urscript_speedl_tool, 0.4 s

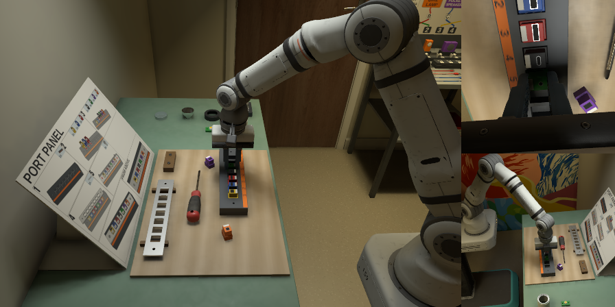R 21 618 766, 1 100 0, -100 1 -3, 20. Base. Camera 674, 2 60 80, 100 -3 0

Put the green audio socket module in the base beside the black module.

speedl(in_tool([0.000, 0.000, 0.000, 0.00, 0.00, 0.00]), a=5)
rq_move(185)
set_base([0.000, 0.000, 0.000])
